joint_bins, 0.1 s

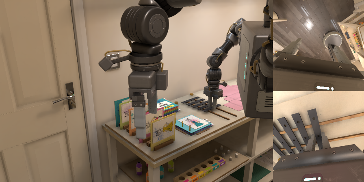R joints 30 92 -81 112 -40 -15 53, 221 -567 820, 0 0 -100, -77 64 0, 21. L joints -7 134 10 112 -71 39 126, 384 501 1247, 0 0 -100, 0 -100 0, 110. Torso joints 810. Base. Camera 258 1029 1521, 25 -90 -35, -97 -25 -4

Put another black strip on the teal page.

131 129 132 134 119 126 128 0 128 128 128 128 128 128 128 255 128 128 128 128
